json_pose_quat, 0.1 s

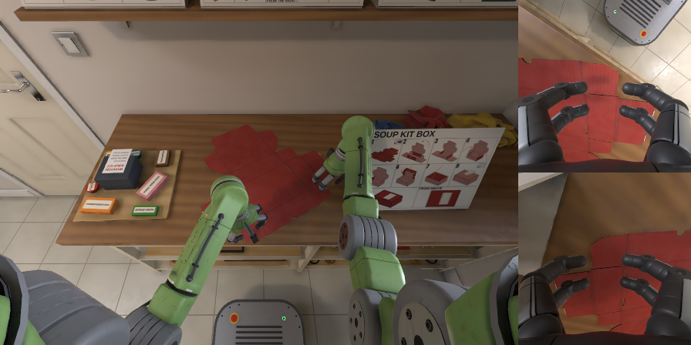R 544 -250 54, -7 12 -99, -51 85 14, 44, tips 18 -30 130, 18 30 131, -18 30 131, -18 -30 130. L 371 38 53, 7 -12 -99, -51 85 -14, 43, tips 18 30 131, 18 -30 131, -18 -30 131, -18 30 131. Base. Head 0 55. Camera 104 -1 753, 57 0 -82, 0 -100 0
{"right": {"position": [0.544, -0.250, 0.054], "rotation": [0.019, 0.265, -0.962, -0.069], "gripper": 0.044, "thumb": [0.018, -0.030, 0.130], "index": [0.018, 0.030, 0.131], "middle": [-0.018, 0.030, 0.131], "ring": [-0.018, -0.030, 0.130]}, "left": {"position": [0.371, 0.038, 0.053], "rotation": [0.018, -0.265, 0.962, -0.067], "gripper": 0.043, "thumb": [0.018, 0.030, 0.131], "index": [0.018, -0.030, 0.131], "middle": [-0.018, -0.030, 0.131], "ring": [-0.018, 0.030, 0.131]}, "base": [0.000, 0.000, 0.000], "head": [0.000, 0.961]}

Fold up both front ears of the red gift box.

{"right": {"position": [0.544, -0.250, 0.018], "rotation": [0.018, 0.265, -0.962, -0.069], "gripper": 0.043, "index": [0.018, 0.029, 0.131]}, "left": {"position": [0.372, 0.037, 0.018], "rotation": [0.019, -0.265, 0.962, -0.067], "thumb": [0.018, 0.029, 0.131]}}
